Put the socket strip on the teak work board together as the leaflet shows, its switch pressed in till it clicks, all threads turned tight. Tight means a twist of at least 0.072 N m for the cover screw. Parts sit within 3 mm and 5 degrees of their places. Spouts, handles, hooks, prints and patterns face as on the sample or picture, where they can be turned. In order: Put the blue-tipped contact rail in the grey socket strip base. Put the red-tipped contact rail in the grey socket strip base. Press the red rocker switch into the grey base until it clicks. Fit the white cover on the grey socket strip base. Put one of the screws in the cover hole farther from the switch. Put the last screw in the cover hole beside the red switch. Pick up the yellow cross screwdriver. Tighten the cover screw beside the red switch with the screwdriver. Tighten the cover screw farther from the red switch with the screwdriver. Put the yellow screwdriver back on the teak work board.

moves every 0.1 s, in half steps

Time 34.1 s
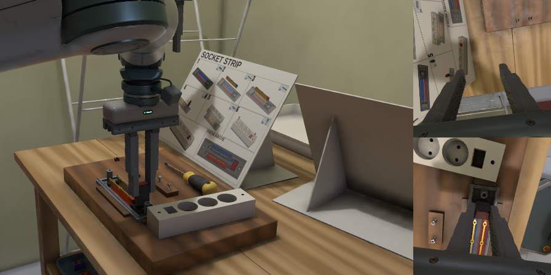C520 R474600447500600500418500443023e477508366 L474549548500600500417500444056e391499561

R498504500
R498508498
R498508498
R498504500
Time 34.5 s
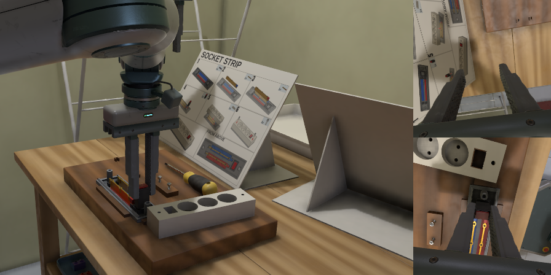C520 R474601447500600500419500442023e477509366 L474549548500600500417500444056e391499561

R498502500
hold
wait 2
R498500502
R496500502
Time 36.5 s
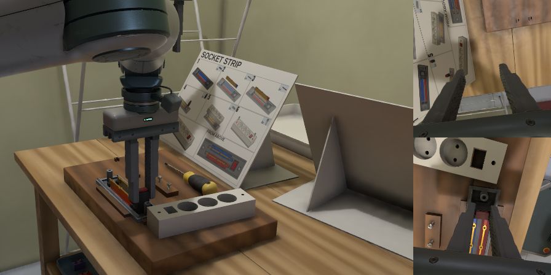C520 R474603447500600500419500442023e478510366 L474549548500600500417500444056e391499561

R498516500
R498520500
R498522500
hold
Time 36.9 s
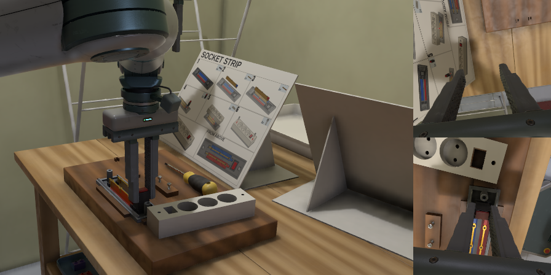C520 R474603447501600500419501442023e478510366 L473549548500600500417501444056e391500560

R498524500
hold
hold
hold
R496510500
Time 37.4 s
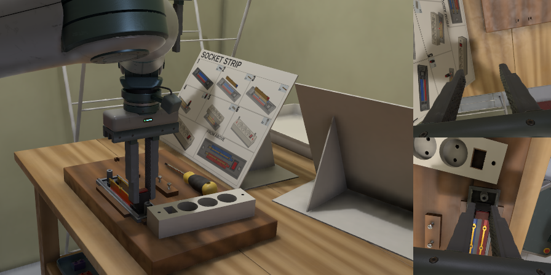C520 R474603447500600500419500442023e478510366 L473549547500600500417501444056e391500560

R496500500500500500517
R496498500
hold
hold
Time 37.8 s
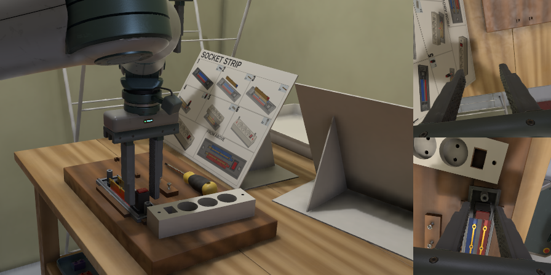C520 R474604447500600500419500442040e478510366 L474549548500600500417500444056e391500560

R496492500500500500536
R498482500
R500468500500502500500
R508450499500514500500
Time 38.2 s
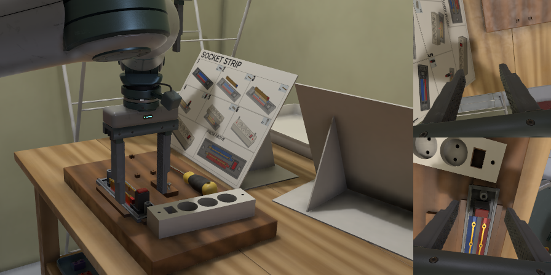C520 R474601447500600500418500442076e478509366 L474549548500600500417500444056e391499561

R516440498500528500500e489468493
R529452493500550500500e491474495
R539474492500568500500e494484497
R545492491500580500500e498494498
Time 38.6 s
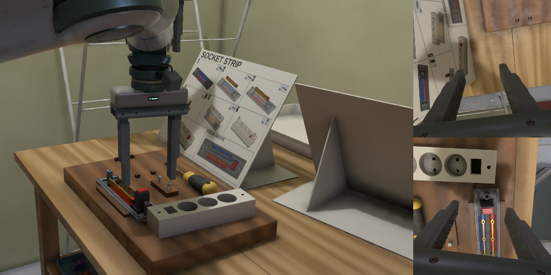C520 R478593446500600500406500465076e476504364 L474549548500600500417500444056e391499561

R549498492500584500500e498494500
R549498492500584498500
R550498490500584498500
R548498489500582498500
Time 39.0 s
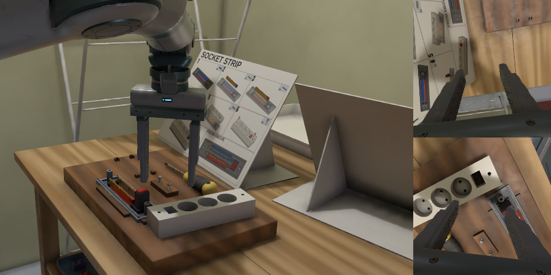C520 R487593445500600500401500515076e475503363 L474549548500600500417500444056e391499561

R548500489500582498500
R549500492500582498500e501496508
R549498492500584500500e501494512
R547498491500582500500
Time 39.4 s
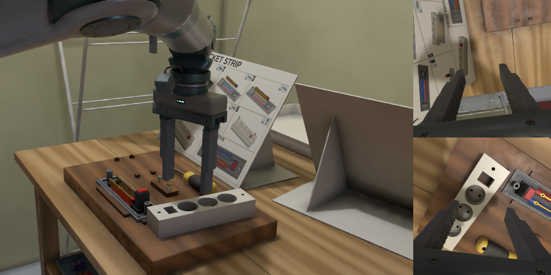C520 R495593443500600500417500556076e475503364 L474549548500600500417500444056e391499561

R543502493500576500500
R531510493500556498500
R519518496500532498500
R506514499500514498500
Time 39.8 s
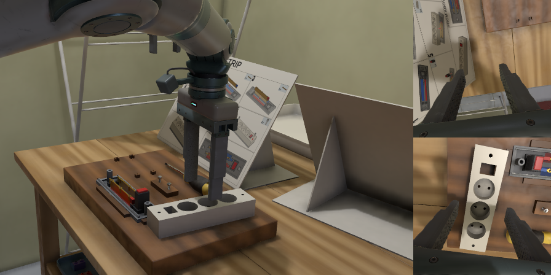C520 R503595442500600500448500586076e475503364 L474549548500600500417500444056e391499561

hold
R498500500
hold
hold
R496508500
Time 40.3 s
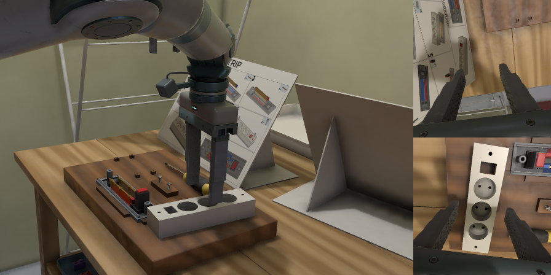C520 R503596442500600500450500587076e476504365 L474549548500600500417500444056e391499561

R496518500
R496536500
R498546500
R498544500
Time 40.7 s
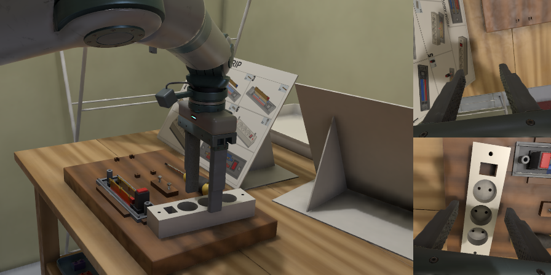C520 R503601442500600500450500587076e477506365 L474549548500600500417500444056e391499561

R498534500
R498518502
R498508500500500500460
R498500500500500500460
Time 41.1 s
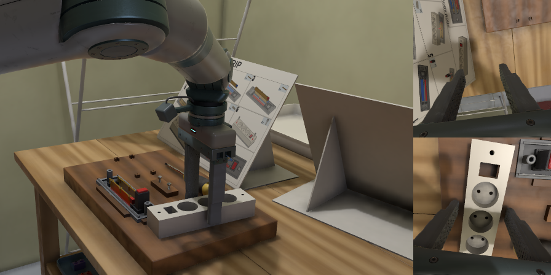C520 R503606442500600500450500587072e477509366 L474549548500600500417500444056e391499561

R498498500500500500460
R498496500500500500490
R498494500500500500490
R498482500500500500490
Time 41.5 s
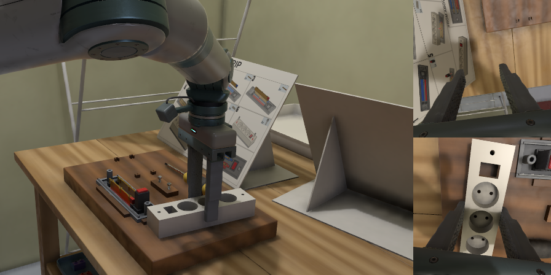C520 R503606442500600500450500586053e477509366 L474549548500600500417500444056e391499561

R498464500e496484504
R494432501500496500500e490468501
R489410505500490500500e486458500
R472416513500468500500e488464503
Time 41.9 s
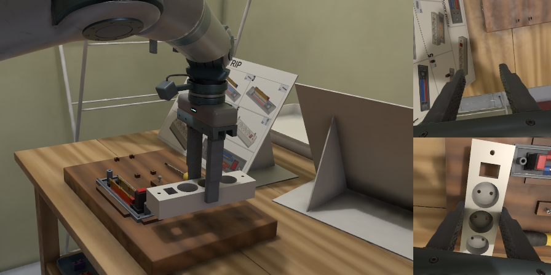C520 R502595442500600500447500585053e476504365 L474549548500600500417500444056e391499561

R453442521500446500500
R438472527498428500500
R434488533500420500500
R432496532500418500500
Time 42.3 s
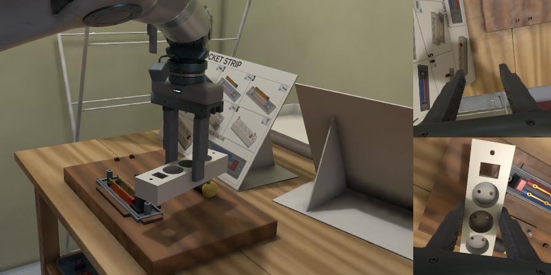C520 R492590447500600500416500555053e475501366 L474549548500600500417500444056e391499561

R430498532500418500500e505502525
R430498532500418500500e505500529
R430498532500416502500e505500531
R430498532500416502500
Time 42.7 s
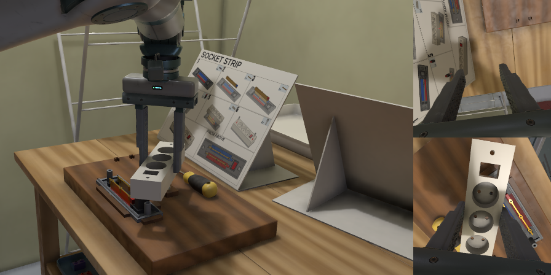C520 R481590453500600500400500507053e475500370 L474549548500600500417500444056e391499561

R432498532500418502500
R432498532500418500500
R434502531500420500500
R441518525500430500500
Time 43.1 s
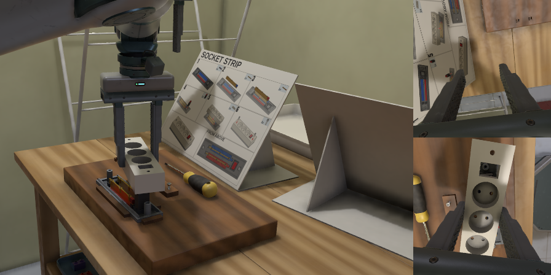C520 R469590458501600500409500459053e476501375 L474549548500600500417500444056e391499561

R451536521500446500500e510522535
R470546513500468502500e511526527
R485542504500484500500
R496528500
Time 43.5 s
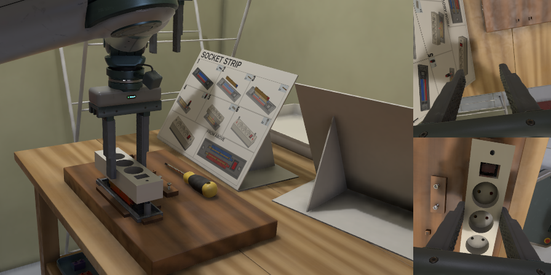C520 R464598461500600500419500442053e478505380 L474549548500600500417500444056e391499561

hold
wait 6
R498498498
hold
hold
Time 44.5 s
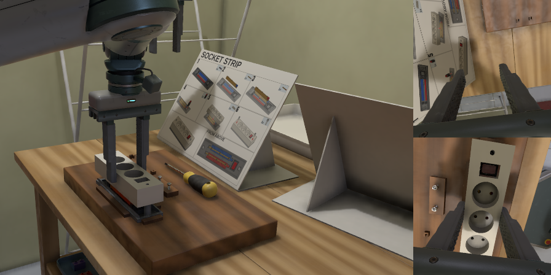C520 R465599460500600500419500442053e478506380 L474549548500600500417500444056e391499561

R498500500
R500506500
R500510500
R498512498
R498512498
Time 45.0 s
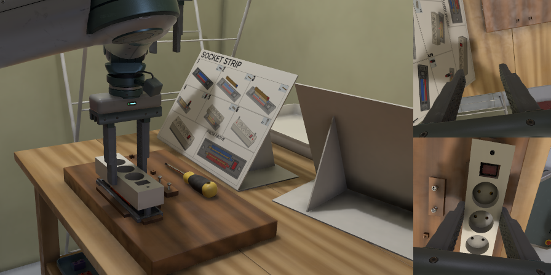C520 R465600460500600500419500442053e478507381 L474549548500600500417500444056e391499561

R498512498
R498512500
R498512500
R498508500
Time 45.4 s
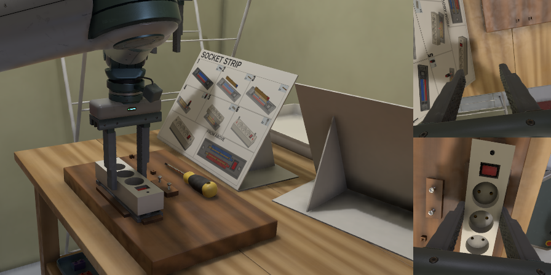C520 R465603460500600500419500442053e479508381 L474549548500600500417500444056e391499561

R498504498
R500502498
R500500500
R498500502
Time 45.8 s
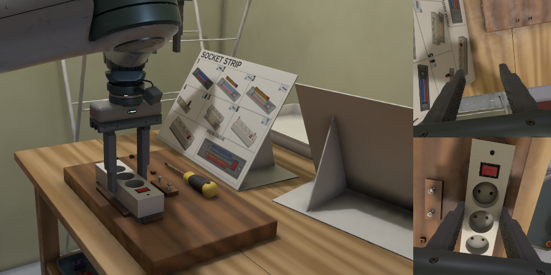C520 R465604460500600500419500442053e479509381 L474549548500600500417500444056e391499561

hold
R494498501
R496498500
R496500498
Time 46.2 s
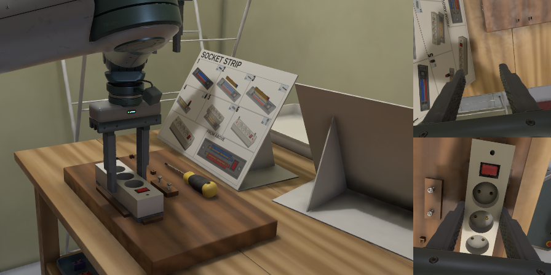C520 R465604460501600500419500442053e479509381 L474549548500600500417500444056e391499561

R498504498
hold
R500504500
R500502500500500500500
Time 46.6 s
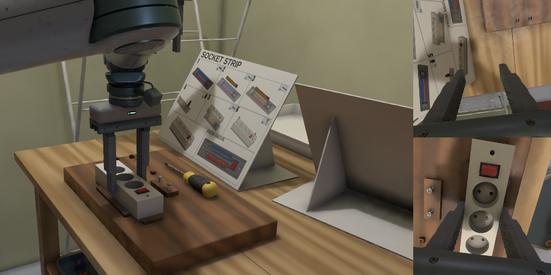C520 R465604460500600500419500442053e479510381 L474549548500600500417500444056e391499561

hold
hold
R498498500
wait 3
R498498500500500500519
hold
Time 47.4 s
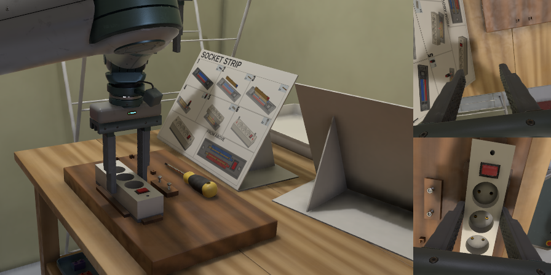C520 R465604460500600500419500442070e479510381 L474549548500600500417500444056e391499561

hold
hold
hold
R498488498
R498474500
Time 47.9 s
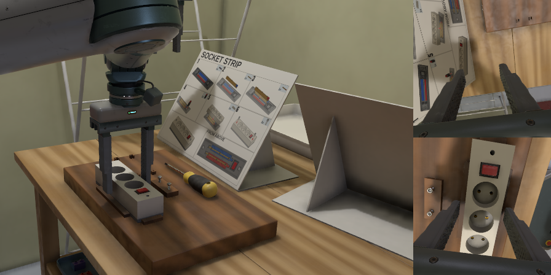C520 R465603460500600500419500442072e479510381 L474549548500600500417500444056e391499561

R504444504
R512420516
R536426540
R559454567500500500460e495488558
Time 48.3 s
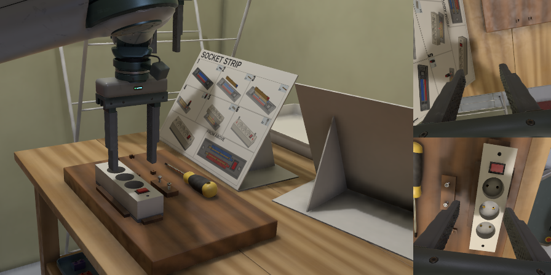C520 R468592464500600500419500442072e478505381 L474549548500600500417501444056e391499561

R569496578500500500460
R564528574500500500460
R543542549500500498486
R521544525
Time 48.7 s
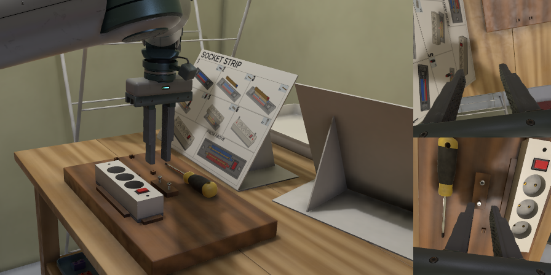C520 R479596476499600500419499442026e478508393 L474549548500600500417500444056e391499561

R505530507
hold
hold
hold
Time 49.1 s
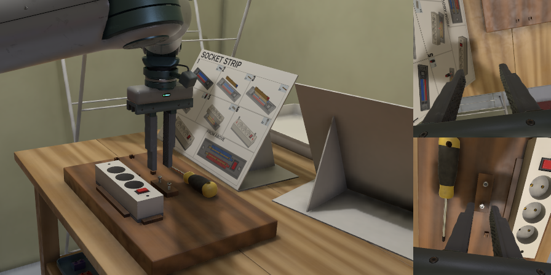C520 R479599477500600500419500442026e479510394 L474549548500600500417500444056e391499561

R500506500
R500512500
R498524500
R498530498
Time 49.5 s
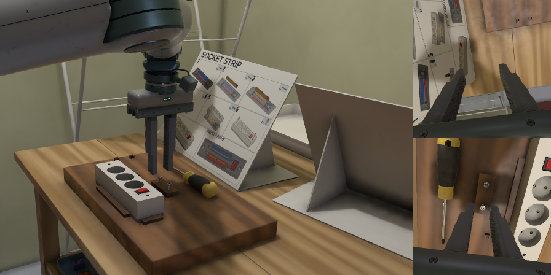C520 R479601477500600500419500442026e479511394 L474549548500600500417500444056e391499561

R498530498
R498522498
R498512500
hold
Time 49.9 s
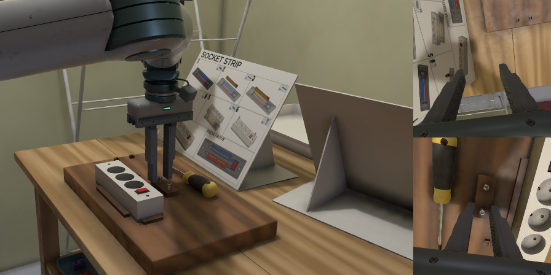C520 R479606477500600500419500442026e480514395 L474549548500600500417500444056e391499561

hold
R498498500500500500474
hold
hold
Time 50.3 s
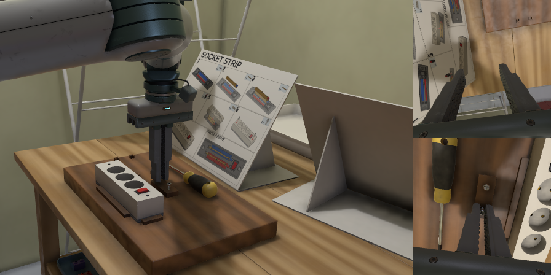C520 R479606477500600500419500442008e480514395 L474549548500600500417500444056e391499561

hold
R498496498
R498486498
R498470498
R496442500
R490420499e488456499
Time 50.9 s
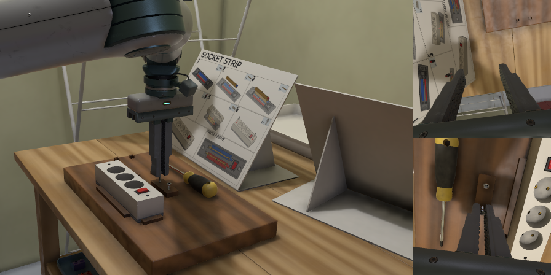C520 R479602477500600500419500442008e479512394 L474549548500600500417500444056e391499561

R466418502
R433434504
R401462505
R387482505
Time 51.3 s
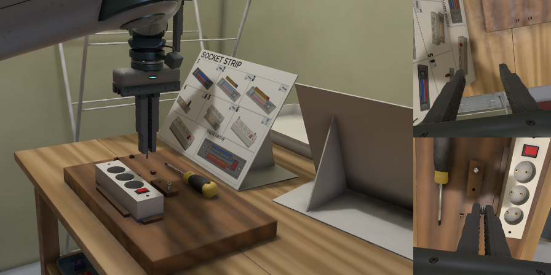C520 R470590477501600500419501442008e477503394 L474549548500600500417500444056e391499561

R389500505
R405510505
R435520503e497502528
R466524500e500506518
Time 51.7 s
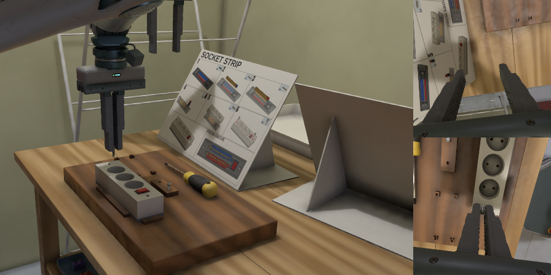C520 R453591478501600500419501442008e475501400 L474549548500600500417500444056e391499561

R486518498
hold
hold
hold
hold
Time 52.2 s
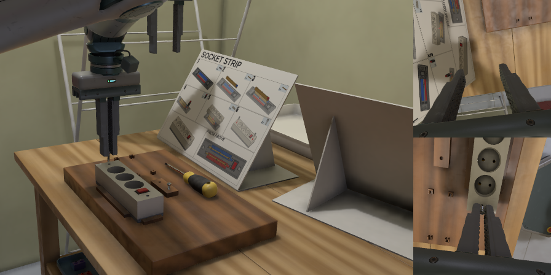C520 R452594478500600500419500442008e475501401 L474549548500600500417500444056e391499561

R500502498
R500506498
R500508498
R500504500
